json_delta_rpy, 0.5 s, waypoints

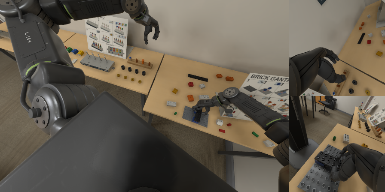R 478 -114 818, -32 -18 -93, -23 97 -11, 17, tips 14 19 91, 14 58 91, 5 38 56, -8 35 49, -18 34 45. L 511 310 1125, 0 0 -100, -98 18 0, 45, tips 12 -10 104, 20 -68 105, 5 -68 105, -8 -34 55, -18 -33 50. Base. Camera 106 41 1418, 38 29 -88, 61 -79 0

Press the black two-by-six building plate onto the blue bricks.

{"right": {"position": {"x": -0.7, "y": 0.3, "z": -2.3}, "rotation": {"roll": 3.9, "pitch": 5.8, "yaw": 1.9}, "grip": 0.16, "thumb": {"thumb_x": -0.9, "thumb_y": 2.1, "thumb_z": -1.2}, "index": {"index_x": 0.4, "index_y": -4.2, "index_z": -1.5}, "middle": {"middle_x": 0.0, "middle_y": 0.0, "middle_z": -0.3}, "ring": {"ring_x": -0.1, "ring_y": 0.0, "ring_z": -0.5}, "little": {"little_x": 0.2, "little_y": 0.0, "little_z": 0.1}}, "left": {"position": {"x": -0.1, "y": -0.1, "z": 0.1}, "rotation": {"roll": 0.1, "pitch": 0.0, "yaw": 0.0}, "grip": 0.56, "thumb": {"thumb_x": -0.1, "thumb_y": -0.1, "thumb_z": 0.0}, "index": {"index_x": 0.0, "index_y": -0.2, "index_z": 0.0}, "middle": {"middle_x": 0.0, "middle_y": -0.4, "middle_z": 0.0}, "little": {"little_x": 0.7, "little_y": 0.0, "little_z": -0.4}}, "base": {"forward": 0.1, "left": 0.0, "turn_left": 0.0}}
